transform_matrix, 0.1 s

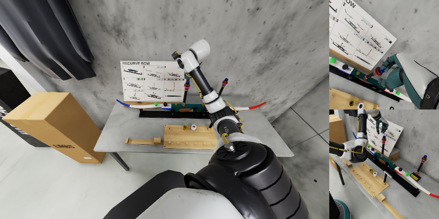R 477 -507 386, 0 0 -100, 78 -62 0, 26, tips 14 26 125, 24 67 125, 6 67 125, -10 40 66, -21 39 59. Base. Head -34 47. Camera 58 -51 756, 56 -38 -73, -57 -82 0
matrix: 0.622 0.783 -0.004 0.477 0.783 -0.622 -0.002 -0.507 -0.004 -0.002 -1.000 0.386; gripper: 0.026; thumb: 0.014 0.026 0.125; index: 0.024 0.067 0.125; middle: 0.006 0.067 0.125; ring: -0.010 0.040 0.066; little: -0.021 0.039 0.059
base: 0.000 0.000 0.000
head: -0.601 0.820

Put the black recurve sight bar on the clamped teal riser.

matrix: 0.491 0.871 -0.004 0.471 0.871 -0.491 -0.001 -0.498 -0.003 -0.003 -1.000 0.392; thumb: 0.015 0.026 0.125; index: 0.024 0.068 0.126
